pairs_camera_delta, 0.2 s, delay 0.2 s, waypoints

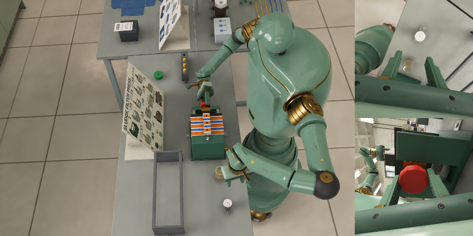R 143 -59 1852, 1 82 -57, -26 55 79, 50. L 231 254 1451, 7 58 81, -96 26 -10, 46. Base. Camera 1584, -7 -58 -81

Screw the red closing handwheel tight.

R: position x=-4 y=+0 z=+0 rotation rx=+0.1 ry=-18.9 rz=+13.4 grip=+12 | L: position x=+0 y=+0 z=+1 rotation rx=+0.1 ry=+0.2 rz=+0.2 | base forward=+0 left=+0 turn_left=+0.0
